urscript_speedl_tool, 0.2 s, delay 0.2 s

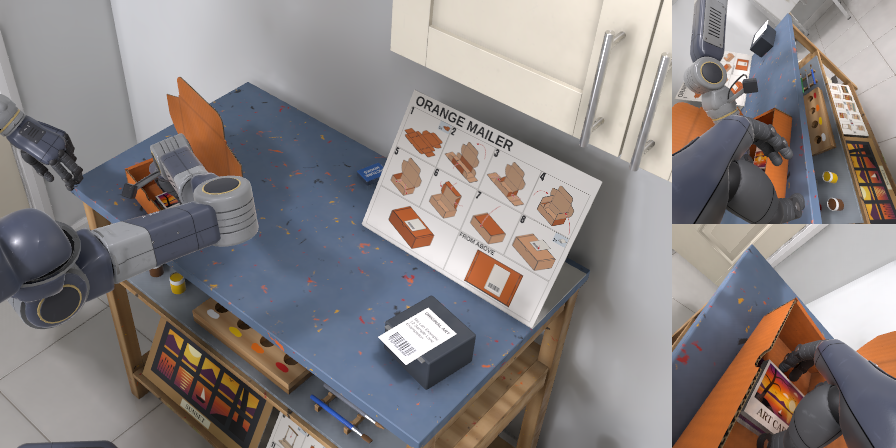R -334 1227 1419, 22 96 16, -58 0 81, 70, tips 15 4 124, 24 91 125, 5 88 125, -10 42 57, -22 41 52. L -544 1123 1350, 17 97 18, -91 8 42, 40, tips 15 -20 124, 23 -74 125, 6 -75 125, -10 -40 66, -21 -39 60. Base. Camera 2039, 0 68 74, 100 0 0

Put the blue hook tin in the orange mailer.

speedl(in_tool([0.000, 0.000, 0.000, 0.00, 0.00, 0.00]), a=5) # right
rq_move(40) # right
set_thumb([0.000, 0.000, 0.000]) # right
set_index([0.000, 0.000, 0.000]) # right
set_middle([0.000, 0.000, 0.000]) # right
set_ring([0.000, -0.002, 0.011]) # right
set_little([-0.003, 0.001, 0.005]) # right
speedl(in_tool([0.000, 0.000, 0.000, 0.00, 0.00, 0.00]), a=5) # left
rq_move(150) # left
set_thumb([0.000, 0.000, 0.000]) # left
set_index([0.000, 0.000, 0.000]) # left
set_middle([0.000, 0.000, 0.000]) # left
set_ring([0.000, 0.000, 0.000]) # left
set_little([0.000, 0.000, 0.000]) # left
set_base([0.000, 0.000, 0.00])
